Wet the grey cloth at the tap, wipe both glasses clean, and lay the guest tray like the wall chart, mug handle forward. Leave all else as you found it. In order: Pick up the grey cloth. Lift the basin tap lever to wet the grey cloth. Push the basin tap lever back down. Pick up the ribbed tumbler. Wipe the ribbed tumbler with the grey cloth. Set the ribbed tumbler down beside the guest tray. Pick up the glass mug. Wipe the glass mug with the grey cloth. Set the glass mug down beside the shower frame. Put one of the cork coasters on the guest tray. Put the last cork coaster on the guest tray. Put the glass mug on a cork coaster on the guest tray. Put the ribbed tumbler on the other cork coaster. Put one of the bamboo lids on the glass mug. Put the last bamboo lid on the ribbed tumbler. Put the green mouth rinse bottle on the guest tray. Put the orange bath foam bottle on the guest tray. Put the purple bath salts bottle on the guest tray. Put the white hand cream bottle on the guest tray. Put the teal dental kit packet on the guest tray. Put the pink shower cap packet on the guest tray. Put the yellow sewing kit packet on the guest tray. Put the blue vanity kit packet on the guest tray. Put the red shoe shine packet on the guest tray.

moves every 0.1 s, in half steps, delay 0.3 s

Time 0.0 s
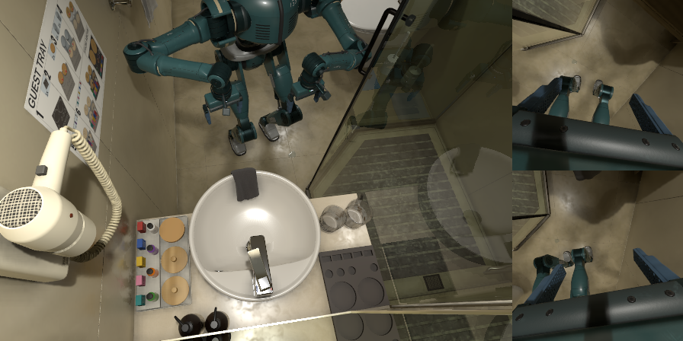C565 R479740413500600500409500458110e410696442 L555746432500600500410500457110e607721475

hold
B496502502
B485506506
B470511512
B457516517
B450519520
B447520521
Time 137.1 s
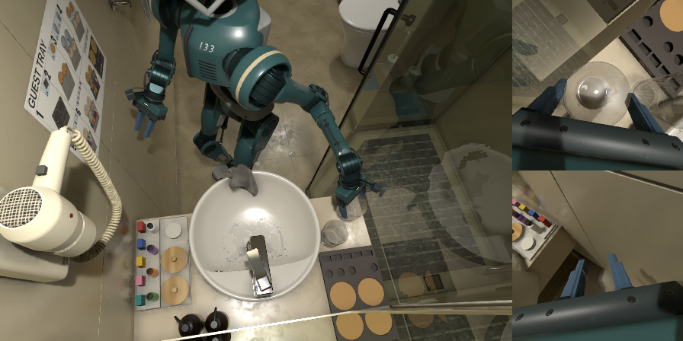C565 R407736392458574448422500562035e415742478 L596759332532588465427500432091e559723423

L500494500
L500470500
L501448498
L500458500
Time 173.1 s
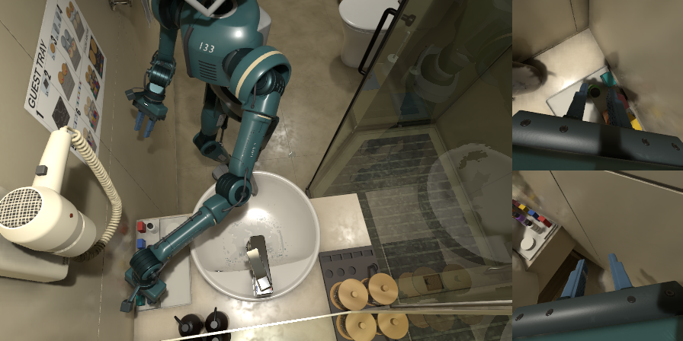C565 R407736392458574448422500562035e415742477 L425754258478592468418500557031e490707328

hold
hold
L501500498
hold
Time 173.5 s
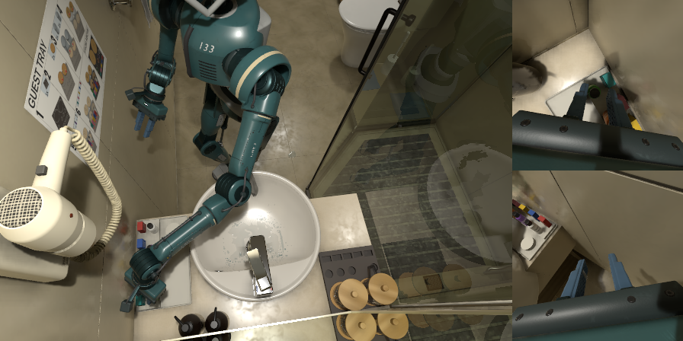C565 R407736392458574448422500562035e415742477 L425754258478592467418501557031e490707328

hold
hold
L500514500
L502528501
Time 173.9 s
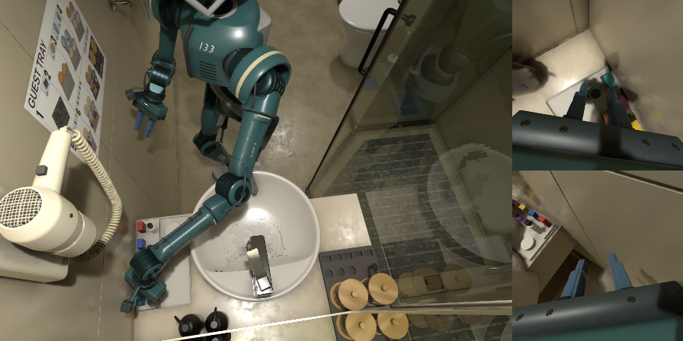C565 R407736392458574448422500562035e415742477 L425754257478592467418501557031e490707328

L503536503
L503534500
L502520501
hold
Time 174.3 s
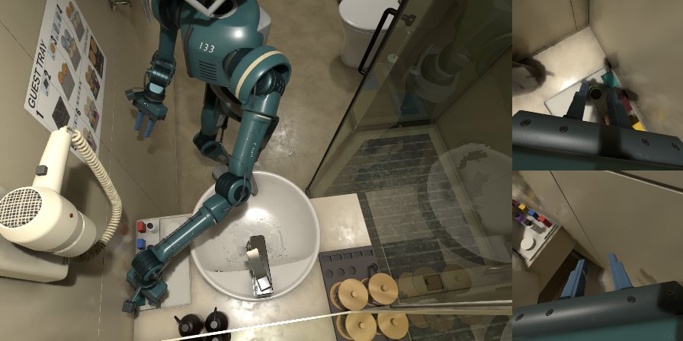C565 R407736392458574448422500562035e415742477 L426758258478592467418501557031e490707329

hold
L500500500500498500494
hold
L500500500500500500494
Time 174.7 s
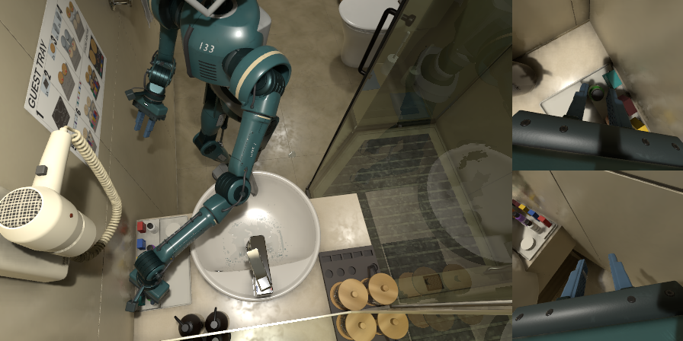C565 R407736392458574448422500562035e415742477 L426762258478592467418501557031e490709330

hold
L500500500502500501494
hold
L500496500
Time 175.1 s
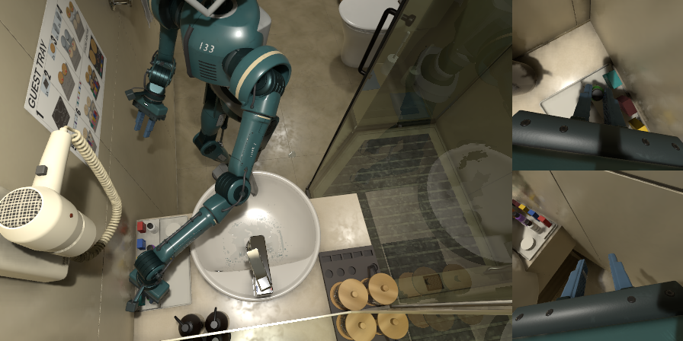C565 R407736392458574448422500562035e415742477 L426762258478592467418501557019e490709330

L500472500500500500504
L500448500
L500458500
hold
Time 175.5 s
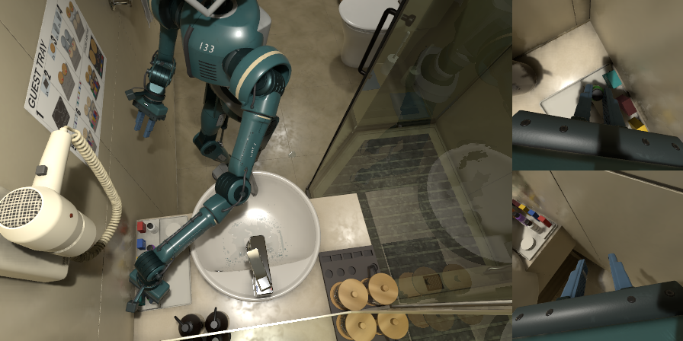C565 R407736392458575448422500562035e415742477 L426761258478592468418500557018e490709330

hold
hold
hold
hold
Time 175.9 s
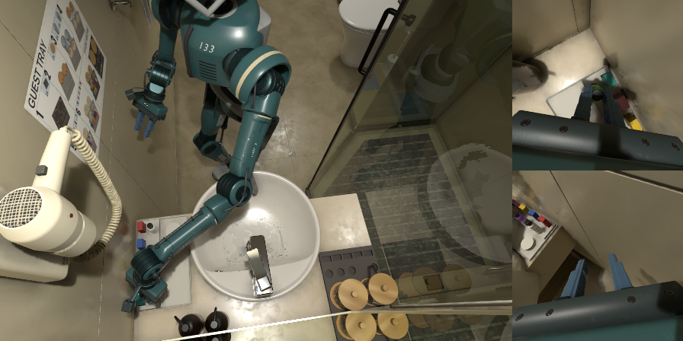C565 R407736392458574448422500562035e415742477 L426754258478592468418500557018e491707328

hold
L499500502
hold
hold
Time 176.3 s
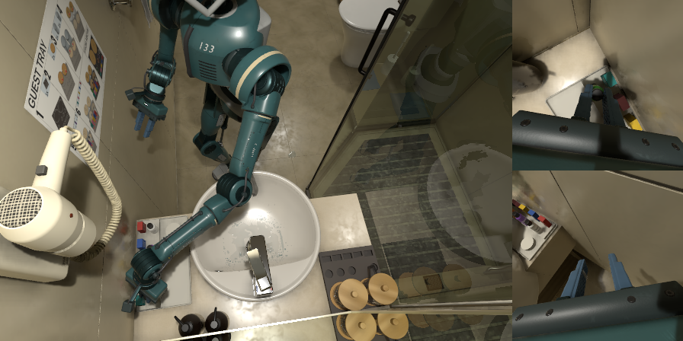C565 R407736392458574448422500562035e415742477 L426754258478592468418500557018e491707328

hold
L512464516500502500500
L526428534
L546408548500504500500
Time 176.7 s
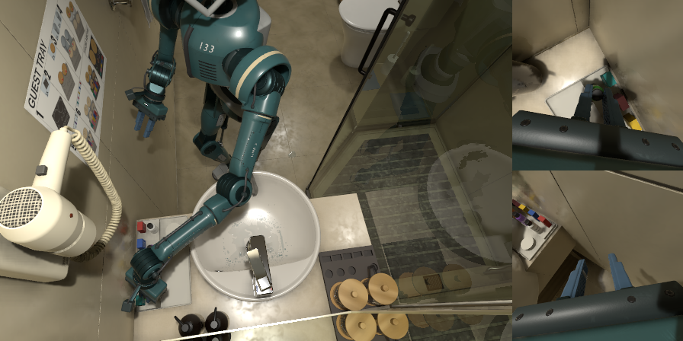C565 R407736392458574448422500562035e415742477 L426754258478592468418500557018e491707328

L561410561501506498500
L583432572501506498500
L600458580501506498500
L612480579501508498500
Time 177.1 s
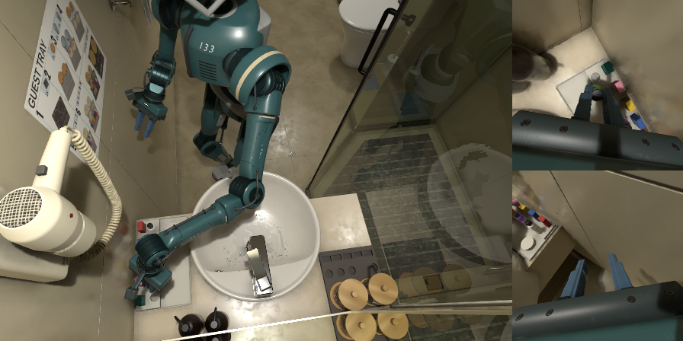C565 R407736392458574448422500562035e415742477 L432739266477592468419500558018e500709327

L613494577501508498500
L609498576501506498500
L606498574501506498500
L606498571501506498500e608500562
